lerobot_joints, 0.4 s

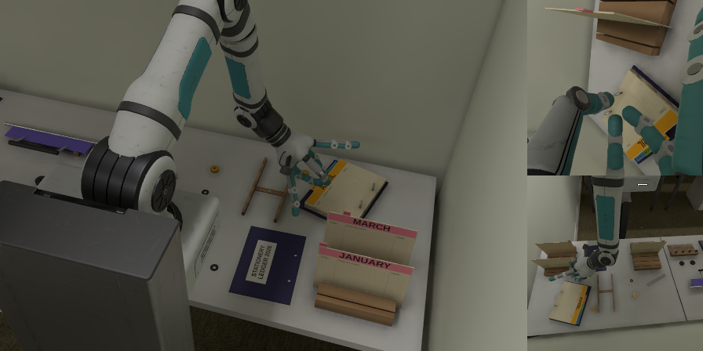R joints 8 53 108 -79 48 18, 527 -245 160, -2 -73 -68, 70 48 -53, 17, tips 0 -16 147, 109 -35 133, 10 13 147, -10 13 147, -111 -36 130. Torso joints 836. Base. Camera -487 -351 1135, 70 18 -69, 27 -96 2
{"j1.pos": 7.6, "j2.pos": 53.4, "j3.pos": 107.9, "j4.pos": -78.9, "j5.pos": 47.8, "j6.pos": 18.0, "grip.pos": 10, "thumb_x.pos": 0.0, "thumb_y.pos": -15.7, "thumb_z.pos": 146.5, "index_x.pos": 109.2, "index_y.pos": -35.2, "index_z.pos": 132.6, "middle_x.pos": 9.9, "middle_y.pos": 13.4, "middle_z.pos": 147.1, "ring_x.pos": -9.5, "ring_y.pos": 13.5, "ring_z.pos": 147.1, "little_x.pos": -111.4, "little_y.pos": -36.4, "little_z.pos": 130.5, "t1.pos": 836.2, "forward.pos": 0.0, "left.pos": 0.0, "turn_left.pos": 0.0}

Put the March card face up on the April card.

{"j1.pos": 14.5, "j2.pos": 45.3, "j3.pos": 114.9, "j4.pos": -77.8, "j5.pos": 39.2, "j6.pos": 26.3, "grip.pos": 11, "thumb_x.pos": 0.0, "thumb_y.pos": -16.2, "thumb_z.pos": 145.8, "index_x.pos": 112.8, "index_y.pos": -36.3, "index_z.pos": 128.9, "middle_x.pos": 10.3, "middle_y.pos": 13.5, "middle_z.pos": 147.2, "ring_x.pos": -10.0, "ring_y.pos": 14.1, "ring_z.pos": 147.2, "little_x.pos": -113.4, "little_y.pos": -36.8, "little_z.pos": 128.5, "t1.pos": 836.2, "forward.pos": 0.0, "left.pos": 0.0, "turn_left.pos": 0.0}
